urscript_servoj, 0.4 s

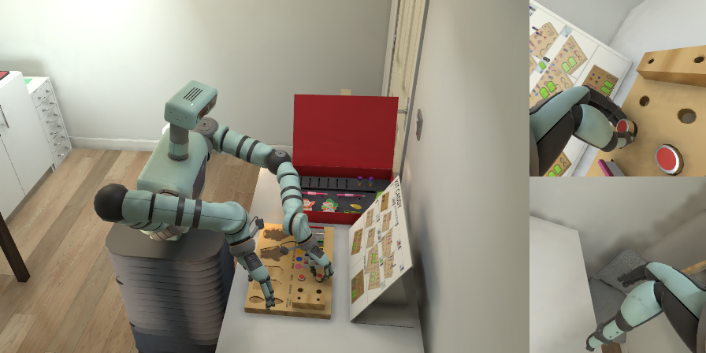R joints 35 143 -25 120 -100 71 -123, 400 -472 299, 0 0 -100, 64 -77 0, 81, tips 13 -10 103, 18 89 104, 3 90 105. L joints 94 7 -79 67 70 -74 87, 542 -176 45, 0 0 -100, -92 40 0, 17, tips 12 -23 104, 18 -53 105, 4 -53 106. Torso joints 196. Base. Camera 562 -1288 1266, -13 80 -59, 99 14 -4
servoj([0.6045, 2.4907, -0.4355, 2.0967, -1.7470, 1.2323, -2.1525]) # right
rq_move(0) # right
set_thumb([0.013, -0.010, 0.103]) # right
set_index([0.018, 0.089, 0.104]) # right
set_middle([0.003, 0.090, 0.105]) # right
servoj([1.6370, 0.1156, -1.3836, 1.1615, 1.2148, -1.2960, 1.5121]) # left
rq_move(200) # left
set_thumb([0.012, -0.023, 0.104]) # left
set_index([0.018, -0.053, 0.105]) # left
set_middle([0.004, -0.053, 0.106]) # left
set_torso([0.196])
set_base([0.000, 0.000, 0.0000])

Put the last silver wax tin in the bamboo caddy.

servoj([0.6051, 2.4900, -0.4371, 2.0961, -1.7470, 1.2313, -2.1530]) # right
servoj([1.6449, 0.0945, -1.4003, 1.1421, 1.2024, -1.3186, 1.5188]) # left
rq_move(248) # left
set_thumb([0.013, -0.033, 0.102]) # left
set_index([0.018, -0.048, 0.103]) # left
set_middle([0.004, -0.049, 0.104]) # left
set_base([0.000, 0.000, 0.0001])
